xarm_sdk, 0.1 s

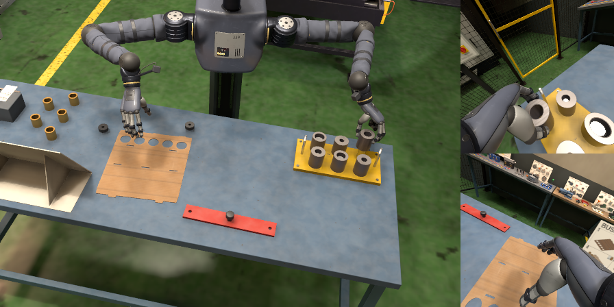R 523 -306 195, 5 29 -96, 98 -18 0, 96, tips 15 -12 123, 21 106 124, 4 106 125, -13 107 122, -28 104 102. L 478 543 124, 27 -15 -95, -46 -89 1, 48, tips 15 -14 125, 24 -76 126, 6 -77 126, -10 -43 56, -22 -42 50. Base. Camera 1790 -55 1371, -69 4 -72, 0 100 5
right.set_servo_cartesian([522.6, -305.9, 195.3, 179.9, -16.9, 79.9])
right.set_gripper_position(850)
right.move_thumb(15.0, -12.0, 123.1)
right.move_index(21.1, 105.7, 124.2)
right.move_middle(4.0, 106.2, 125.3)
right.move_ring(-12.5, 106.8, 121.6)
right.move_little(-28.2, 104.4, 102.2)
left.set_servo_cartesian([477.9, 543.4, 123.9, 179.4, -18.3, -27.0])
left.set_gripper_position(425)
left.move_thumb(15.3, -13.6, 124.5)
left.move_index(23.7, -75.9, 125.7)
left.move_middle(5.5, -77.3, 125.9)
left.move_ring(-9.9, -42.7, 55.6)
left.move_little(-21.9, -41.8, 50.4)
base.move(0.0, 0.0, 0.0)

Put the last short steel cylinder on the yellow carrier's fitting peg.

right.set_servo_cartesian([521.9, -307.0, 195.3, 179.9, -17.0, 79.9])
right.move_thumb(14.9, -11.9, 123.1)
right.move_index(21.1, 105.6, 124.3)
right.move_middle(3.9, 106.2, 125.3)
right.move_ring(-12.6, 106.7, 121.6)
right.move_little(-28.2, 104.3, 102.2)
left.set_servo_cartesian([477.8, 542.7, 119.7, 179.8, -17.7, -27.1])
left.set_gripper_position(296)
left.move_thumb(20.1, -56.8, 110.4)
left.move_index(21.4, -53.2, 120.2)
left.move_middle(5.4, -54.4, 118.1)
left.move_ring(-10.1, -42.5, 55.7)
left.move_little(-21.5, -41.8, 50.5)
